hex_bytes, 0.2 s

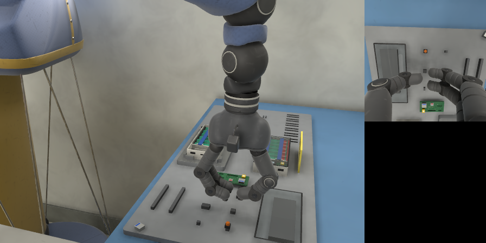R 100 385 602, -2 100 -1, -94 -2 34, 10, tips 0 -17 159, 15 15 160, -15 15 160. Base. Camera 433, 0 36 93, 100 0 0

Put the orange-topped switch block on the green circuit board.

9857F08068247DB893F04800800800800800800800800800800800803
